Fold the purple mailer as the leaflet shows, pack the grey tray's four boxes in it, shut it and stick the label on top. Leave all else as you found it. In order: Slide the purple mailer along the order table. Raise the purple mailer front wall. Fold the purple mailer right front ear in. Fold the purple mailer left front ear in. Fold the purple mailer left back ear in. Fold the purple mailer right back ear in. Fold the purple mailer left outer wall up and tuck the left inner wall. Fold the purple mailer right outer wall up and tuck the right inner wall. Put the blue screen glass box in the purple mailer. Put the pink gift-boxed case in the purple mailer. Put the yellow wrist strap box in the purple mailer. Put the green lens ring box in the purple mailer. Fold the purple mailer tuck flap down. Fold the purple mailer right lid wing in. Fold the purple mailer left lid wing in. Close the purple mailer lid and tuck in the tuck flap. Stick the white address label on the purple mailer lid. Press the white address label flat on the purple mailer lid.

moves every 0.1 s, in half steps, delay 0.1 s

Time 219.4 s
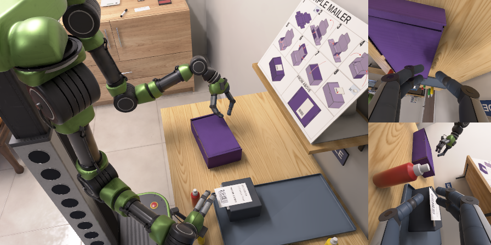C543 R504717379548516586524403505024t500479645i512520647m488520646e413686385 L526706478516580442594506534022t500520646i512481647m488481647e419686489

R538504507t500503500i500497500
R538502507i500498500m500499500
R531498505t500505499i500496499m500497499
R518498504t500501500i500499500m500499500
Rt500503499i500497499m500497499
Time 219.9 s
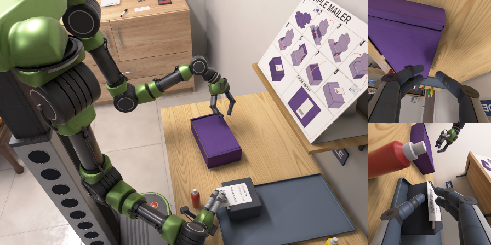C543 R511717380548516586524403505016t500484645i512516646m488517646e417687381 L526706478516580442594506534022t500520646i512481647m488481647e419686489

Rt500499500i500501500m500501500
Rt500503500i500498500m500498500
Rt500503501i500497501m500497501
Rm500497501
Rt500503501i500496501m500496501
Rt500504500i500495500m500495500
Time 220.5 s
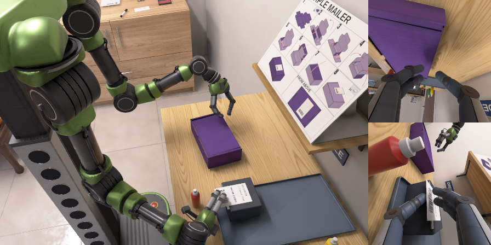C543 R512717380548516586524403505009t500487645i512513647m488514647e417687381 L526706478516580442594506534022t500520646i512481647m488481647e419686489

Rt500505500i500494500m500495500
Rt500505500i500494500m500494500
Rt500505500i500494500m500495500
Rt500502500i500498500m500499500
Rt500503498i500498498m500497498
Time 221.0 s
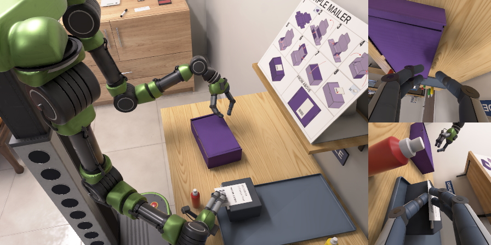C543 R511717380548516586524403505000t500492646i512507647m488509648e417687381 L526706478516580442594506534022t500520646i512481647m488481647e419686489

Rt500506496i500496497m500494497
Rt500508496i500494497m500493497
Rm500493497
hold
hold
hold
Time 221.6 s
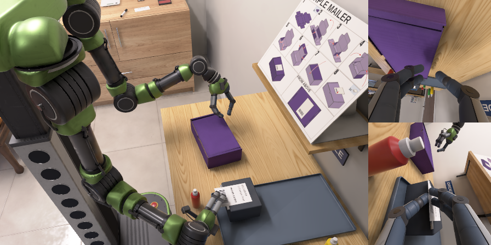C543 R512717380548516586524403505000t500493645i512506646m488509647e417687381 L526706478516580442594506534022t500520646i512481647m488481647e419686489

R499500498
R499502498m500493497
hold
hold
hold
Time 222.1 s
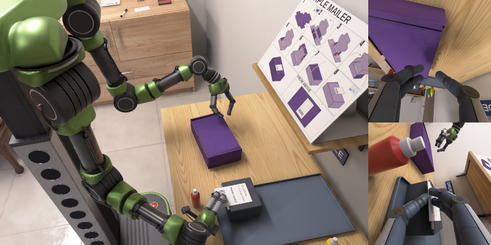C543 R512718380548516586524403505000t500493645i512506646m488509647e417687381 L526706478516580442594506534022t500520646i512481647m488481647e419686489

R497490500
R496478498502500499500
R490462497500500497500
R485452496502500496500
R475442496501500494500
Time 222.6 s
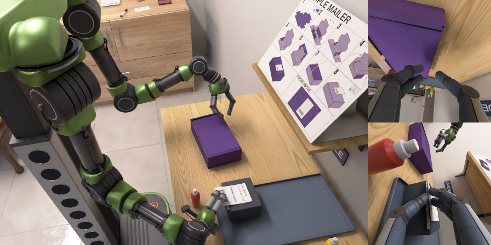C543 R511714380549515586523403504000t500493645i512506646m488508646e416687382 L526706478516580442594506534022t500520646i512481647m488481647e419686489

R471436501501500494500 L496498501
R481430531497500492500
R499430566494500489500
R510442597494498489500
R511458613496496495500
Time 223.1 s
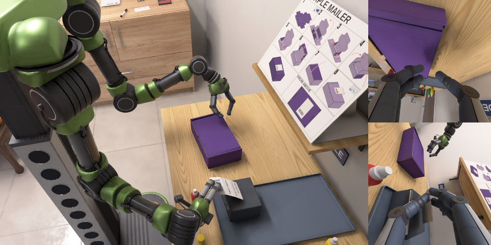C543 R508700386550515586518402506000t500494645i512506646m488508646e410686385 L526706478516580442594506534022t500520646i512481647m488481647e419686489

R507476621499494498500
R505486625501492502500
R501494626502492503500
R496498627501492504500
R494502626502492506500i500493497
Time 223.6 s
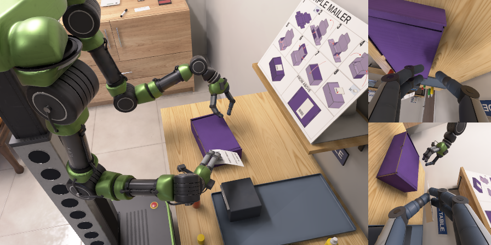C543 R510695413545515588517402508000t500494645i512506646m488508646e404685380 L526706478516580442594506534022t500520646i512481647m488481647e419686489

R494506626504492505500
R494510626504494505500
R492514625504494505500
R492526620502496506500
R492538610502496509500
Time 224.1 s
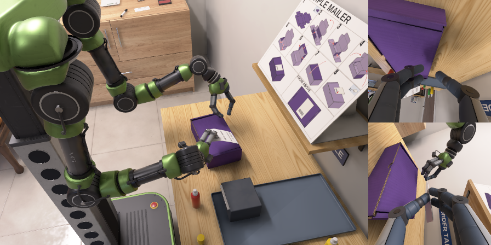C543 R508697441540515590521402507000t500493645i512506646m488508646e407686374 L526706478516580442594506534022t500520646i512481647m488481647e419686489

R491546576497498517500
R490546537493498525500
R488544507490500534500
R486538498488500538500
R486532495490500537500
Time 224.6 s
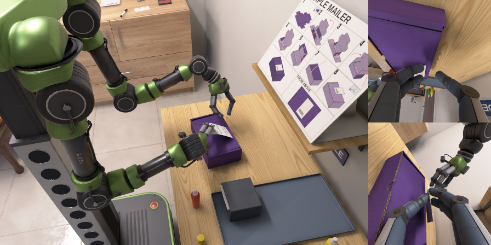C543 R506706453536525590537408510000t500493645i512506646m488508646e413686374 L526706478516580442594506534022t500520646i512481647m488481647e419686489

R488524497491498532500
R490514497493498520500
R494506499
R497500500500500503500
hold
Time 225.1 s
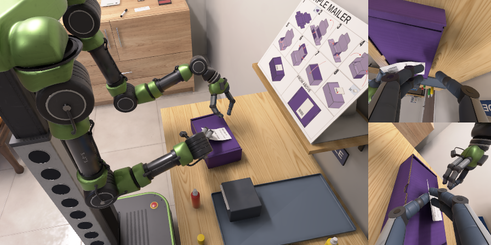C543 R504711452531535588552416516000t500493645i512506646m488508646e416687375 L526706478516580442594506534022t500520646i512481647m488481647e419686489

hold
L504506462
L511516425
L517524401
L518528407
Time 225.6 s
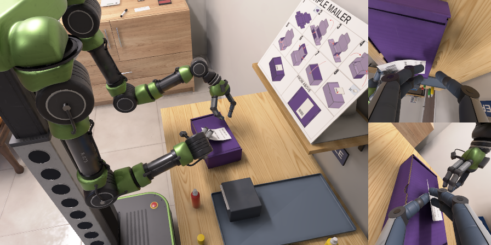C543 R504711452531535589552416515000t500493645i512506646m488508646e416687375 L527708471516580442594506534022t500520646i512481647m488481647e419686488

L513530433
L507530462
L502524486
L500514497
Rm500495498 L497508500
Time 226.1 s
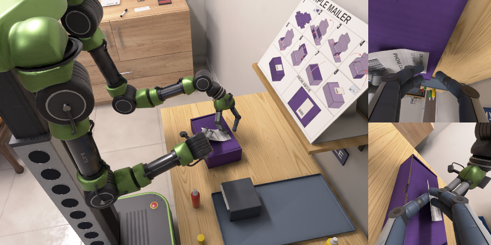C543 R504711452531535589552416515000t500493645i512506646m488508646e416687375 L530714460516580442594506534022t500520646i512481646m488481647e420685486

hold
hold
Rt500503498i500496498m500498499 Li500500501
Rt500499500i500499500m500499500
Rt500498500i500502500m500502500
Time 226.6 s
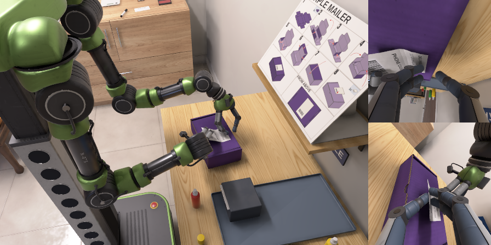C543 R504711452531535589552416515000t500493645i512506646m488507646e416687375 L530714459516580442594506534022t500520646i512481646m488481647e420685486

Rt500497500i500503500m500503500
Rt500496500i500505500m500505500 Li500499501
R500500500t500493500i500507500m500506500
Rt500493500i500506500
Rt500493500
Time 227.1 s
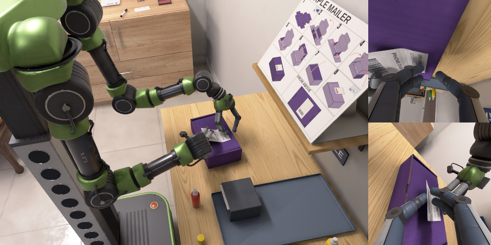C543 R504711452530535589552416515008t500487645i512512646m488512646e416687375 L530714459516580442594506534022t500520646i512481646m488481647e420685486

Rt500495501
Li500499502
R497498500
Ri500501500
R496498501t500501500
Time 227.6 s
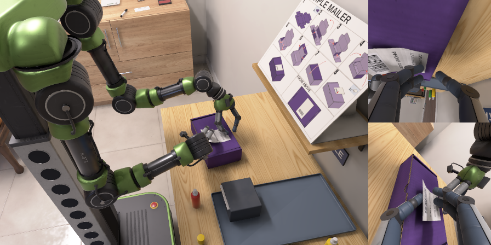C543 R504711452531535589552416515016t500481646i512514646m488514646e416687375 L530714460516580442594506534022t500520646i512481647m488481647e420685486

hold
R494498499
R494498499t500501500
R493498498t500501500
Rt500502500
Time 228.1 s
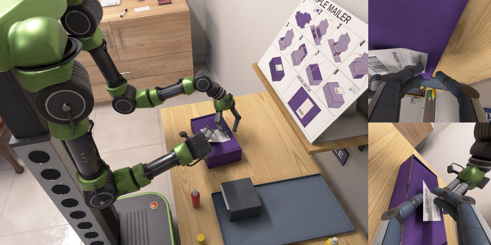C543 R504711452531535589552416515015t500482646i512515646m488514646e416687375 L530714460516580442594506534022t500520646i512481647m488481647e420685486

R493498498 Li500499501
hold
R494498499
R494498499
R494498499
R494498499
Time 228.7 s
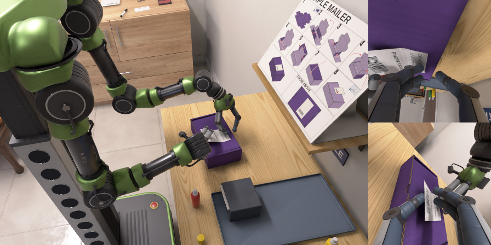C543 R503711452531535589552416515014t500484646i512515646m488514646e415687375 L530714460516580442594506534022t500520646i512481647m488481647e420685486

R494496499
Rt500501499
hold
hold
Rt500499500
Li500498501
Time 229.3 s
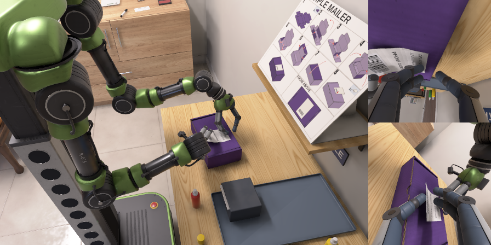C543 R503710452531535589552416515013t500485645i512515646m488514646e415687375 L530714460516580442594506534022t500520646i512481647m488481647e420685486

hold
hold
R493500498
R488498497 Li500498501
R479496495
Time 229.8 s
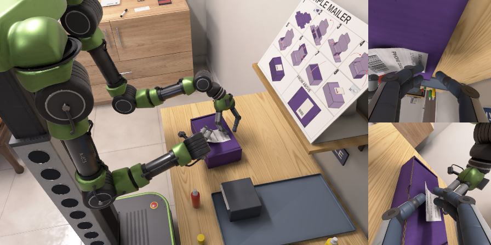C543 R502710451531535589552416515014t500484645i512515646m488514646e414687375 L530714460516580442594506534022t500520646i512481647m488481647e420685486

R472492493
R463488490
R461482481497504500500t500498500i500502500m500502500 Li500498501
R478470447484524495500
R505458409470548490500t500497500i500503500m500503500
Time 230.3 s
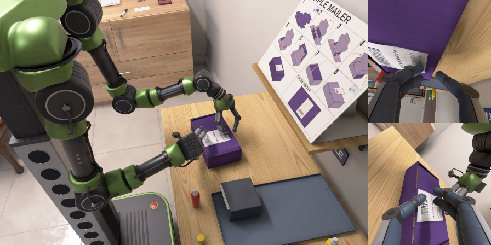C543 R496708449532536588552416515015t500483645i512516646m488515646e406685372 L530714460516580442594506534022t500520646i512480646m488481647e420685486

R533450384462564486500
R554448374461570484500
R565448373460570482500
R564448374461570484500
R551450393467560485500
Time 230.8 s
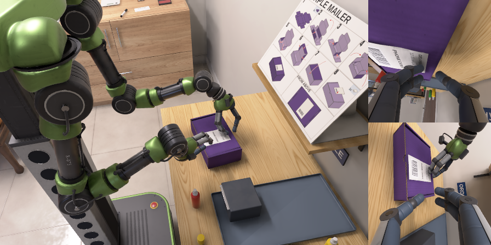C543 R506698423569550551551415515020t500481645i512518646m488517646e400684370 L530714459516580442594506534022t500520646i512481646m488481647e420685486

R533458416476546488500
R516472451486528491500
Li500498502
hold
R499498498
